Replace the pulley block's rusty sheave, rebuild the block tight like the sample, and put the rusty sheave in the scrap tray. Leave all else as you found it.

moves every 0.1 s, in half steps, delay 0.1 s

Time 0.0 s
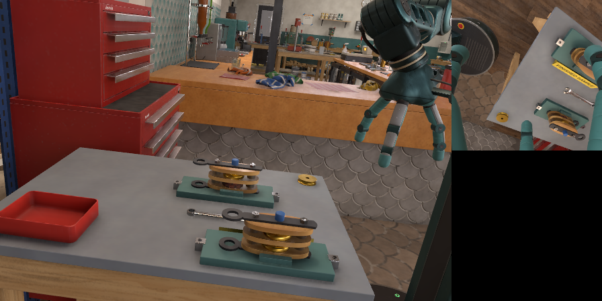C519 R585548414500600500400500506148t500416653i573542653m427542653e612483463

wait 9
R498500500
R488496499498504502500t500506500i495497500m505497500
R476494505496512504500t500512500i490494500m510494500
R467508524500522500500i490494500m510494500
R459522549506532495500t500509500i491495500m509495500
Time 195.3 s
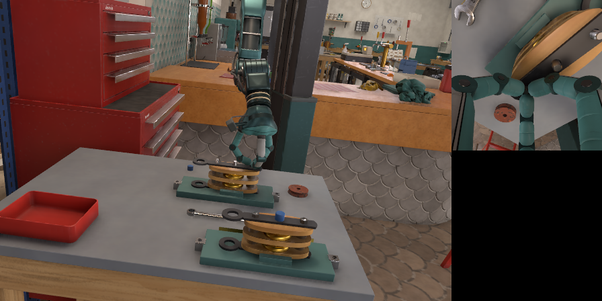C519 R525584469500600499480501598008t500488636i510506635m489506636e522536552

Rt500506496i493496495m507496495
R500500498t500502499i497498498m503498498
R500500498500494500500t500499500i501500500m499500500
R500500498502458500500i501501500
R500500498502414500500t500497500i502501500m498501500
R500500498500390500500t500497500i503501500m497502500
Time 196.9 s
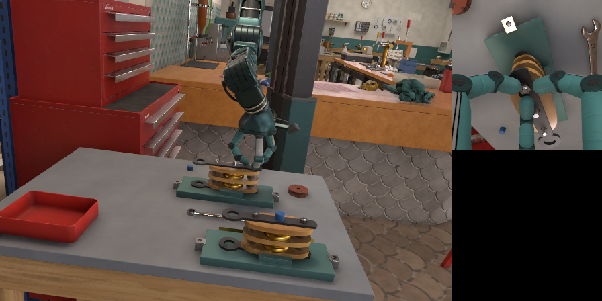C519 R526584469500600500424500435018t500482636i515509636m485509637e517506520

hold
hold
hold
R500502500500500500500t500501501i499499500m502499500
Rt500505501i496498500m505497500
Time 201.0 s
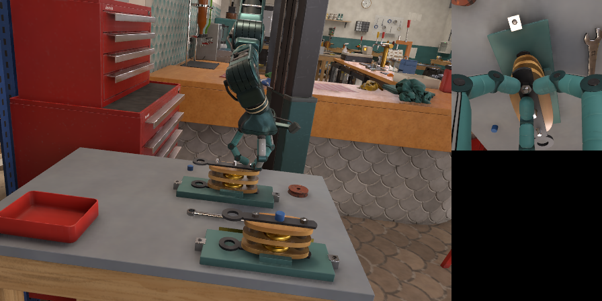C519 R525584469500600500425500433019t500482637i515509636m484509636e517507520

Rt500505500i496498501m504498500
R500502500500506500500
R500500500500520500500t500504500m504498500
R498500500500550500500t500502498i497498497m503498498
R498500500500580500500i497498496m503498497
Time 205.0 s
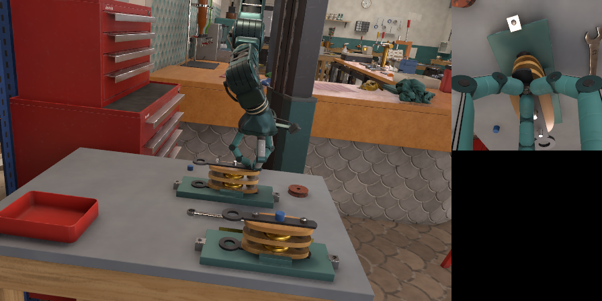C519 R526585469500600500424500435010t500487637i512507637m488507636e517506520

R498500500500502500500m502499500
R498502500500512500500t500503497i495497496m504497497
R500502502500522500500
R500502502500526500500
R500502502500526500500
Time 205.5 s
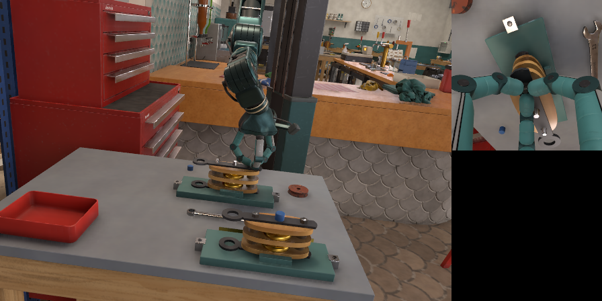C519 R526584469500600500418500443008t500486636i510506637m489506637e516509522

R500502502500520500500t500505498i495497496m505497496
R500502500500514500500i494497495m506497495
R498502500500510500500t500505497i493496494m507496494
R498502500500510500500
R498502500500510500500t500506496i491495493m509495493
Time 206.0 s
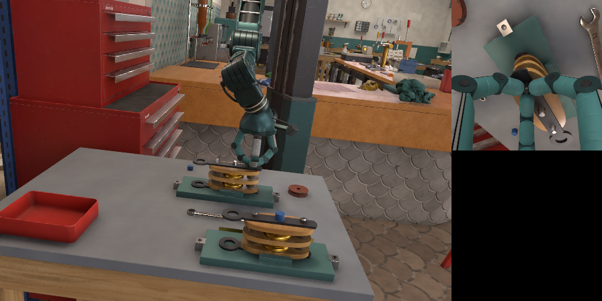C519 R526584469500600500411500455008t500487636i511506637m489506637e516514525

R498502500500510500500
R498502500500516500500t500507495i489494492m510495492
R500502500500522500500
R500502500500520500500t500508495i488494491m512494491
R500502500500514500500t500509494i487494490m513494490
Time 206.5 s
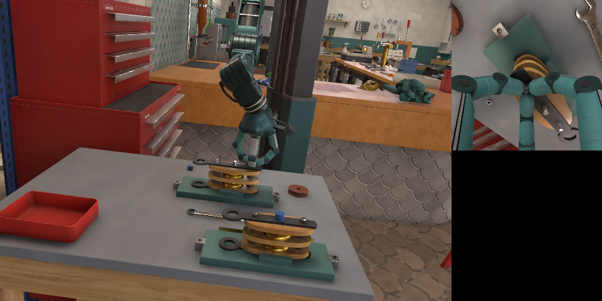C519 R526584469500600500405500468009t500487636i511506637m489507637e515517528

R500502500500512500500
R498502500500510500500t500510493i486493489m514493489
R498502500500510500500i485493488m515493488
R500502500500510500500t500511493i485492488m515493488
R500502500500510500500t500511492i484492487m516492487
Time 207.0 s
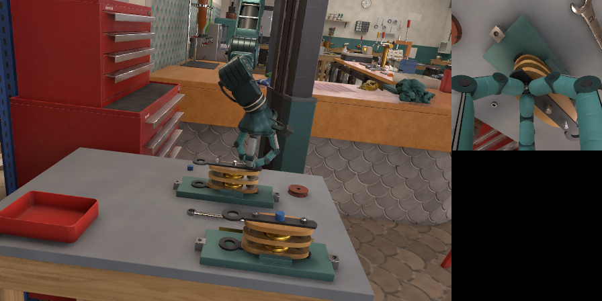C519 R526584469500600500403500477009t500487636i511506637m489507637e515519530

R498502500500510500500t500512492i483492487m517492487
R498504500500510500500t500512491i483492486m517492486
R500504500500510500500t500513491i482491485m518492485
R500500500500498500500t500513490i482491484m518491484
Rt500514490i481491484m519491484
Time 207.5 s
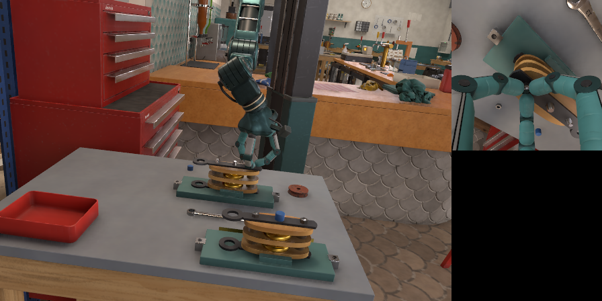C519 R526584469500600500401500484009t500487637i511506637m489507637e515520531

Rt500514489i480490483m520491483
Ri480490483m520491482
Rt500515488i479490481m521490481
Rt500509494i487494491m513494491
R500498500t500501499i498499499m501499499
Rt500499500i501500500m499500500
R500496500t500498500i502501500m498501500
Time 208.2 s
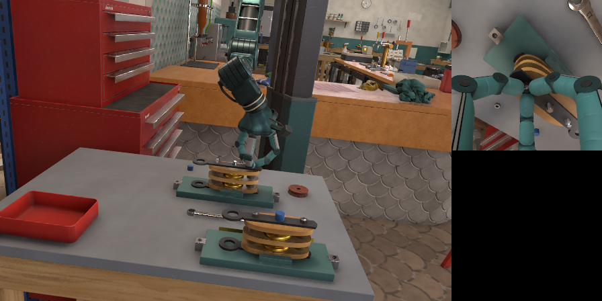C519 R526584469500600500402500482009t500487637i511506637m489507637e515520531

Rt500497500i503501500m498501500
Rt500495500i505503500m495503500
Rt500495500i505503500
hold
hold
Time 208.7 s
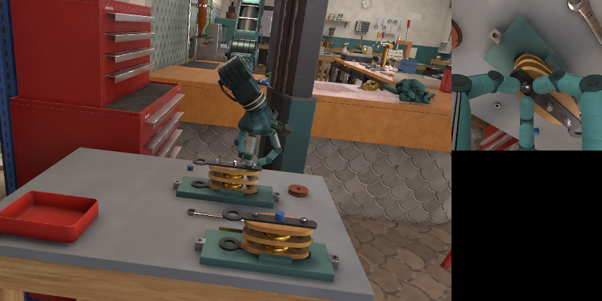C519 R526584469500600500402500482020t500481637i516509637m484509637e515520531

R498490504
R499482510i500500499
R497482525500504500500i500500499
R493486543500508500500
R488492568500512500500
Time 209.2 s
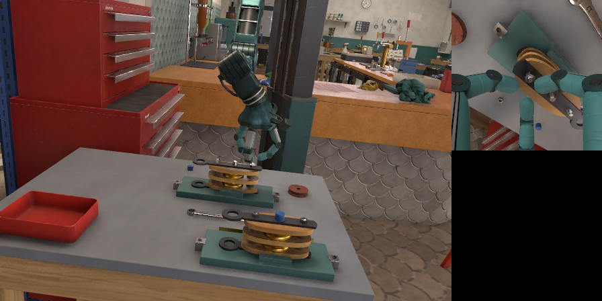C519 R525581473500600500401500483022t500480637i517510636m483510637e515523534

R486496584500514500500
R488504586500514500500
R489514578502514500500
R490534570502514500500
R491554559502514500500
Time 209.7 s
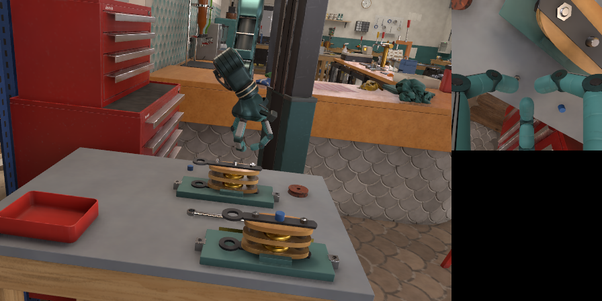C519 R522582493500600500400500496022t500480637i517510636m483510637e515537554

R491566547500514502500
R494568537500512502500
R497556525500510500500
R498540514500508500500
R499520506
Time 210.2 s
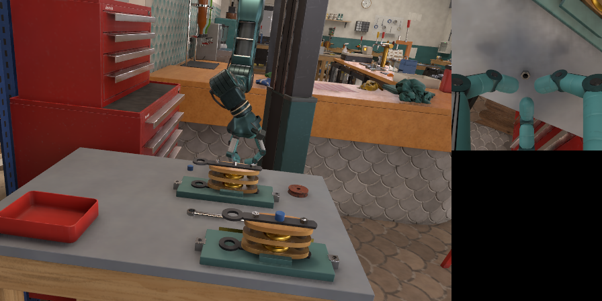C519 R520598504500600500400500508022t500480637i517510636m483510637e517543569

hold
hold
R500514500500504500500
R502528502500508500500
R502530502
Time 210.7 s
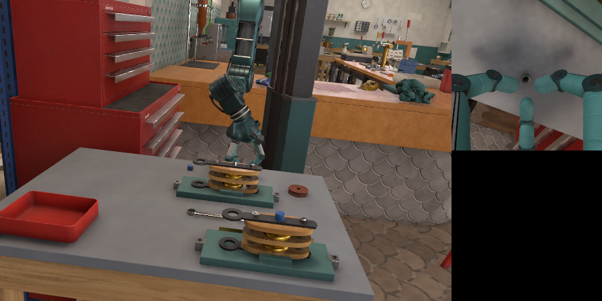C519 R520601504500600500401500510022t500480637i517510636m483510637e517543570

R500526502500504500500
R500522500
R500520500
hold
hold
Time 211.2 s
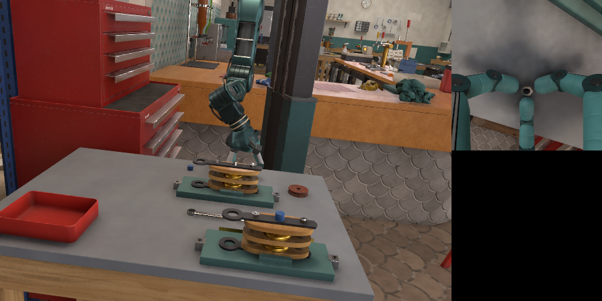C519 R520607504500600500401500513022t500480636i517510636m483510636e517543570

hold
Rt500505500i496498500m504498500
hold
Ri496498500m504497500
Rt500504500i496498500m504498500
Rt500504500i496498500m504498500
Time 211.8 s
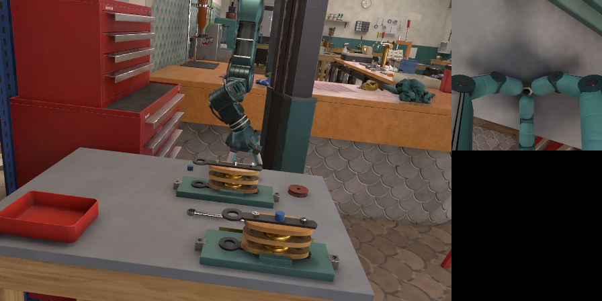C519 R520607504500600500401500513013t500485636i513508636m487508636e517543570

Rt500504500i496498500m504498500
Rt500500499i498499498m502499498
Rt500503496i493496494m507496494
Rt500507494i489494491m511494491
Rt500509494i489493491m512493491
Rt500508495
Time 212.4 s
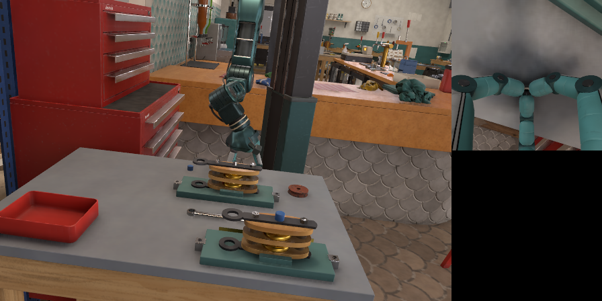C519 R520607504500600500401500513008t500488635i511506635m489506635e517543570

hold
hold
R500488500
R500476498
R498470496500494500500
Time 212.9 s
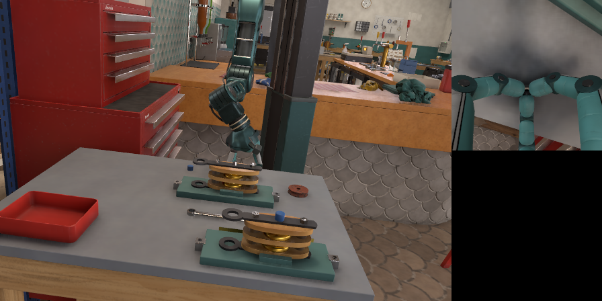C519 R520606504500600500401500513008t500488635i511506635m489506636e517543570

R497468494500488500500
R495450491500484500500
R492430485500484500500
R487420477500498500500
R482420468500514500500
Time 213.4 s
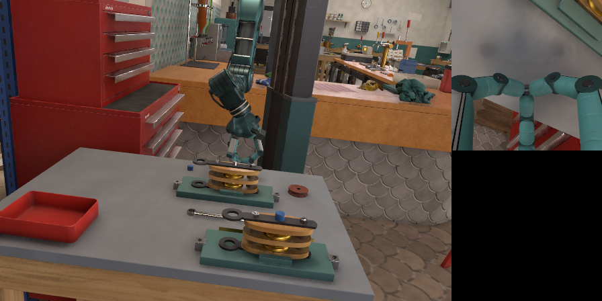C519 R519594502500600500400500502008t500488635i511506635m489506636e516542567

R475436455500518500500
R467454441
R462476432502496500500
R461490426502482500500
R466498435500474500500
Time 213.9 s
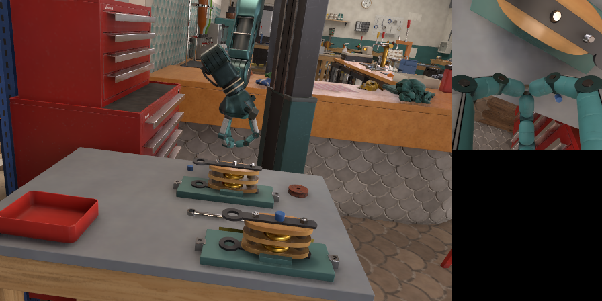C519 R512580489500600500400500510008t500488635i511506635m489506636e511536553

R472500449498470500500
R475504457498464500500
R477508458498458500500
R482508468500458500500
R489508477500462500500
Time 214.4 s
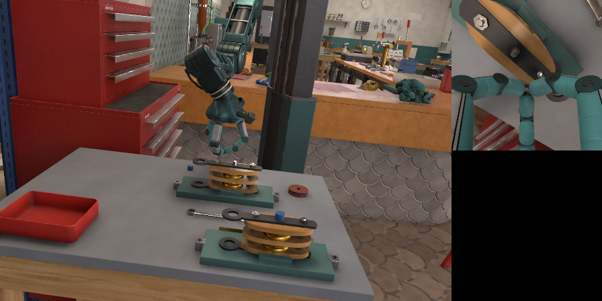C519 R504580475500600500402500479008t500488635i511506635m489506636e505522535

R494506487500464500500
R497504494500464500500
R498502498500466500500
R498500498500474500500
R500500498500486500500
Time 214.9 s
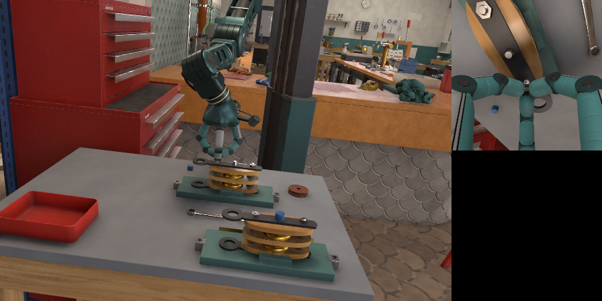C519 R503582471500600500415500448008t500488635i511506635m489506636e504509524

R500500500
hold
hold
hold
R500504500
R500508500
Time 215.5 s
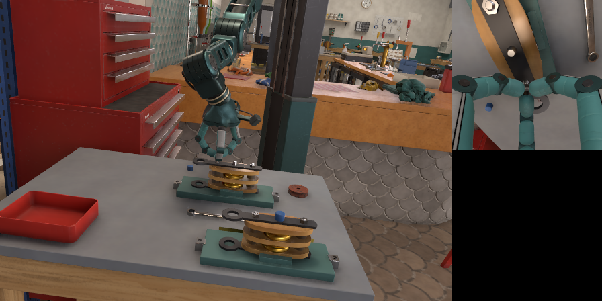C519 R503582471500600500418500443008t500488635i511506635m489506636e504507522

R500510500
R500510500
R500510500
R500508500
R500504500
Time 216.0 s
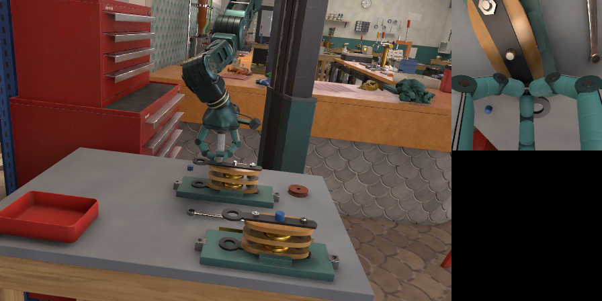C519 R503584471501600500418501443008t500488635i511506635m490506636e503504521

hold
hold
R498504498500530500500
R500504498500564500500
R500504500498580500500
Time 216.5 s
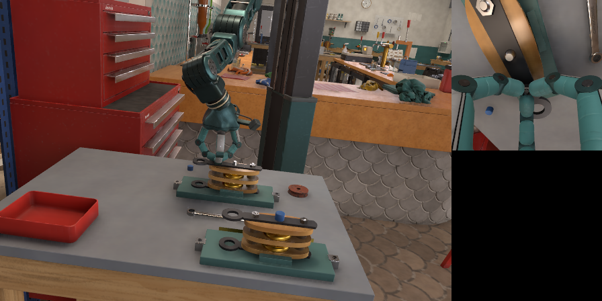C519 R503584471500600500411500455008t500488635i511506635m489506636e503511526

R498506498500596500500
R498506498500610500500
R500504500500618500500
R500504500500620500500
R500504500500620500500
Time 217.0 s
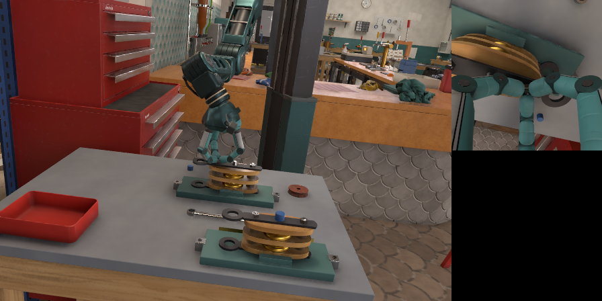C519 R503584471499600500407499536008t500488635i511506635m489506636e506526540

R500504500498620500500
R500504500498620500500
R500504500498612500500
R500504498498572500500
R500504498498528500500
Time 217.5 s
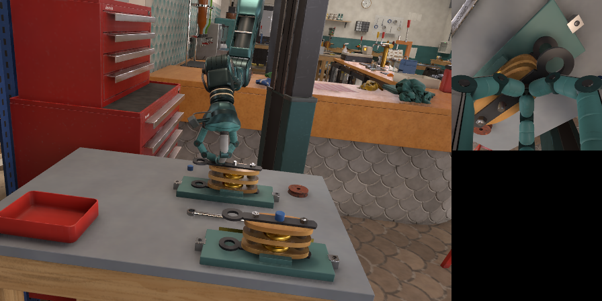C519 R503584471500600501486499599008t500488635i511506635m489506636e513536552

hold
hold
R498498498t500505497i492495494m509494493
R498494498500492500500t500502499i497498498m503498498
R498494498500454500500t500499500i501500500m499500500
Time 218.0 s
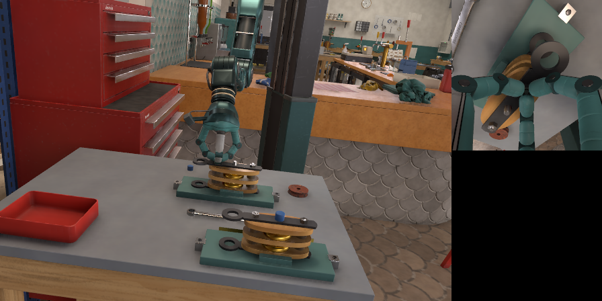C519 R503584471500600500497500600008t500488636i511506635m489506636e514536553

R498496500500412500500t500498500i501501500
R498498500500390500500t500497500i502501500m498501500
R500500498500386500500t500497500i503502500m498501500
R500500498500384498500t500497500m497502500
R500500498500384498500
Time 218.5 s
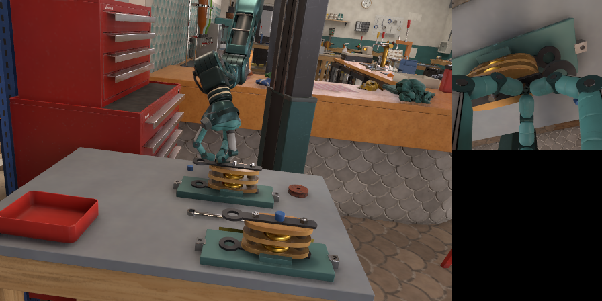C519 R503584471499600500431499573012t500485635i512507636m488507636e509532547

R500498500500386498500
R500498500500388500500t500499501i501501501
R500498498500388500500
R500500498502394500500
R502500500502432500500m499500500
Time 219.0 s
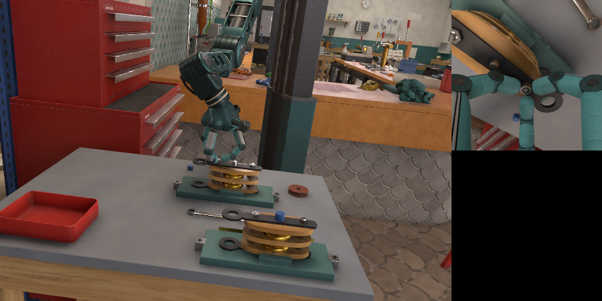C519 R502584471500600499403499477017t500482636i515508636m485508636e504516530

R502500502500472500500
R502500504500494500500
hold
R500500502t500503500i498499500m502499500
R500502500500496500500t500505500i496498500m504498500
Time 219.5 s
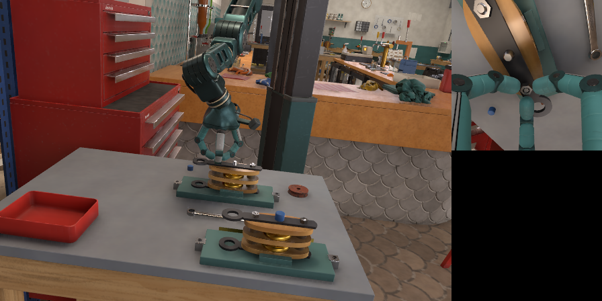C519 R503584471500600500415500448018t500482637i515509636m485509636e504508523

R500502498500492500500t500505500
R500502498500498500500t500502499i498499499m502499499
R500502500500514500500t500507495i490494493m509495493
R498500500500550500500t500504497i494497496m505497496
R498500500500586500500t500502499i497498499m503498499
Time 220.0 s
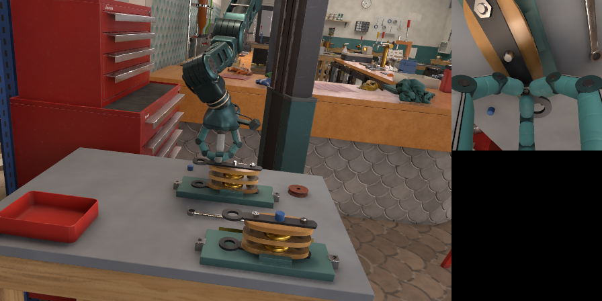C519 R503584471500600500414500449009t500487636i511506635m488507635e504508523

R498502500500606500500t500503498i497498498m504498498
R498502502498612500500
R500502502498614500500t500504498i496498497m505497497
R500502502500614500500i495497496m506496496
R500502500500616498500t500505498i494497496
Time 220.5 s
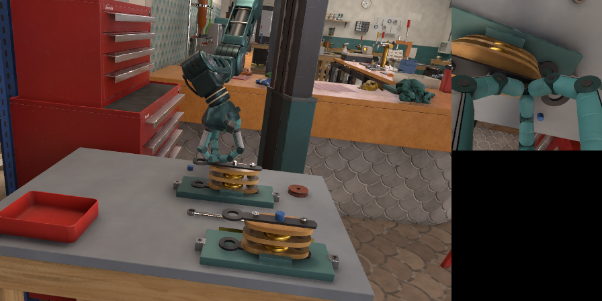C519 R503584471499600500407499536008t500487636i510506635m489506635e506527540

R500502500498614500500t500505497i494496495m507496495
R500502500498614502500i493496494m508495494
R500502500500610500500t500506496i492495494
R502502498498576500500m509494493
R502502498498532500500t500507495i491495493m510494493
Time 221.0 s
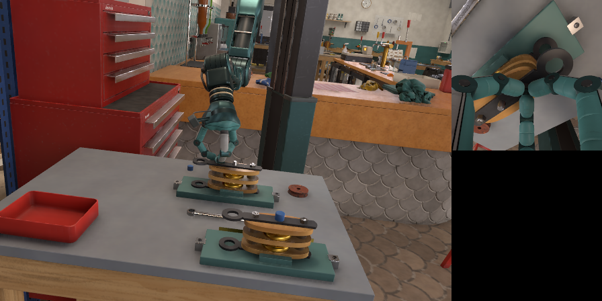C519 R503584471500600501484499599008t500488636i510506635m489507636e513536552

Ri490494492m510494492
Rm510494492
Rt500506496i492495494m509495494
Rt500503498i496498497m504498497
R500500498502496502500t500499500i501500500m499500500
R500500498502462502500
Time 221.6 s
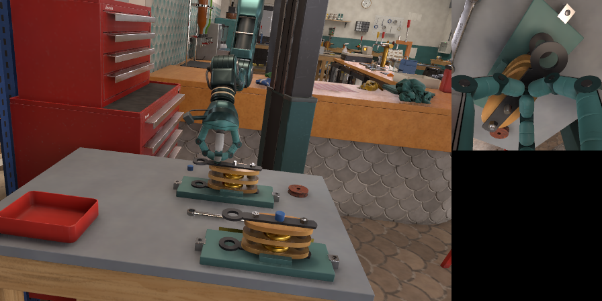C519 R503584471500600499498501600008t500488636i510506635m489506636e514536553

R500500500502418500500t500497500i502501500m498501500
R500500500500392498500t500497500i502501500m497502500
R500500500500386498500t500496500i503502500
R498500498500386500500
R498500498500386500500
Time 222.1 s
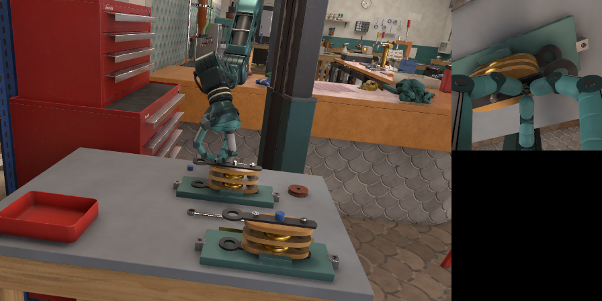C519 R503584471500600501434499575014t500484636i512507635m486508635e509532547

R500500498500386498500i502501501m499501501
R500498498500386498500t500500501
R500498498500388500500
R500500498500394500500
R502498500500422500500
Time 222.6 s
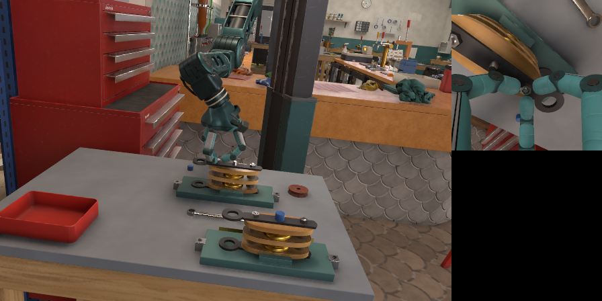C519 R502584471500600500402500482018t500483636i515509636m485509636e504517530

R502498502500464498500
R500500504502490500500
R498500502
hold
hold
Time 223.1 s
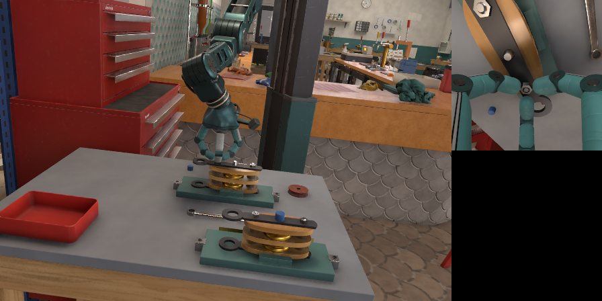C519 R503584471500600500415500448018t500483637i515509636m485509636e504507523

Rt500501500
Rt500505500i496498500m504498500
R500502500
R500502500498506500500i496498500m504498500
R500500500498520500500t500504496i494496495m506496495
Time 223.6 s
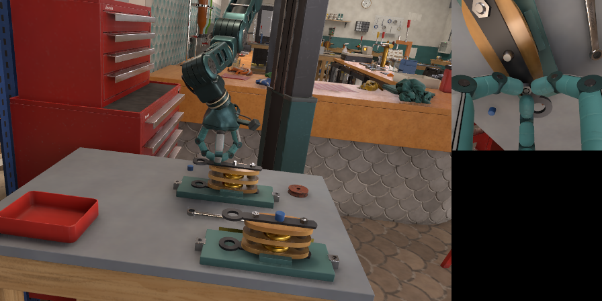C519 R503584471500600500414500449011t500486637i512507636m488507636e503507523

R498502500500556500500t500507494i491495492m509495492
R498502500500590500500t500505496i494497495m506496495
R498502500500608500500t500506497i494496496m507496495
R500502500500612500500t500507497i493496496m508495495
R500502500500612500500t500507496i492496495
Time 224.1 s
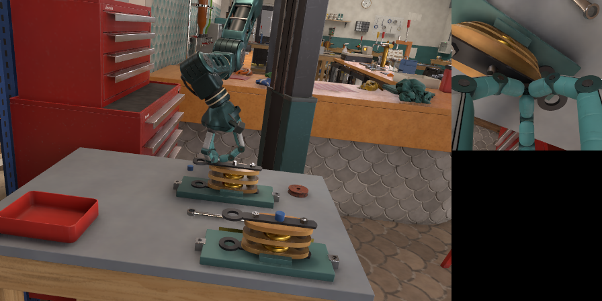C519 R503584471499600501401499514008t500487635i510506635m489506635e504521534

R500502500498612500500t500507496m509494494
R500504500498612500500t500508495i491495493m510494492
R500504500498612500500i490494493m511494492
R500504500500610500500t500509494i490494492m511493491
R500502500500604500500i489494492m512493491
